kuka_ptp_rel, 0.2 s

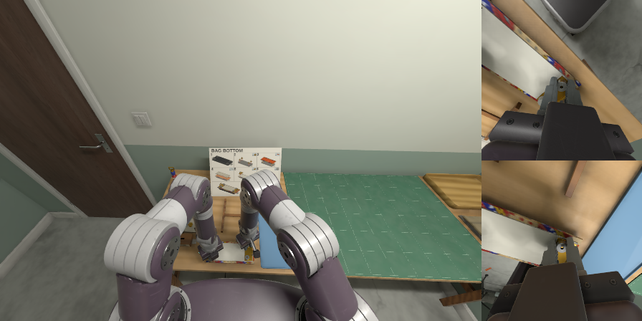R joints -31 54 28 96 -13 2 10, 353 -17 42, 1 0 -100, 55 -83 1, 19. L joints -12 30 66 89 3 -5 -137, 302 139 43, 0 0 -100, -55 84 0, 18. Torso joints 830. Base. Camera 25 3 910, 72 2 -69, 3 -100 0

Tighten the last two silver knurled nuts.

R: PTP_REL {A1 -0.01, A2 0.01, A3 0.02, A4 -0.06, A5 0.00, A6 0.04, A7 0.01}
R: GRIP(9.9)
L: PTP_REL {A1 0.04, A2 0.07, A3 -0.09, A4 0.02, A5 0.00, A6 0.00, A7 -0.04}
L: GRIP(9.9)
